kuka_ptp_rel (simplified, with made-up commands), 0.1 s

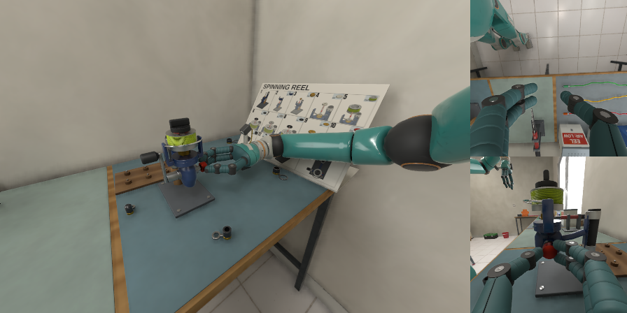R joints 23 49 -19 68 146 -78 -15, 451 -257 88, 20 98 0, 98 -20 1, 14, tips 0 -16 145, 12 15 146, -12 15 146. L joints 142 106 -111 127 -62 96 121, 290 340 333, 1 -1 -100, 24 97 0, 36, tips 0 27 145, 12 -25 146, -12 -26 147. Torso joints 486. Base. Head -46 26. Camera 172 -66 272, 63 -65 -43, -72 -70 0

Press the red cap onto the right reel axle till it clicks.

R: PTP_REL {A1 0.00, A2 0.03, A3 0.02, A4 0.08, A5 0.01, A6 0.04, A7 0.06}
R: GRIP(0.0)
L: GRIP(35.6)
